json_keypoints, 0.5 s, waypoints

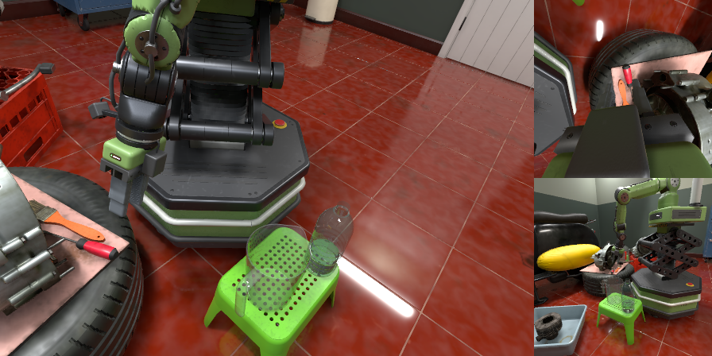R 383 -145 369, 21 -24 -95, 88 -37 29, 33. Camera 776 16 798, -73 14 -67, 8 99 12
{"arm": {"points": [357.3, -116.3, 482.2, 359.6, -135.3, 360.8, 405.9, -155.0, 376.2]}}

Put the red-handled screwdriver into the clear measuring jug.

{"arm": {"points": [367.2, -150.2, 429.3, 373.2, -171.9, 308.8, 418.0, -187.0, 324.1]}}
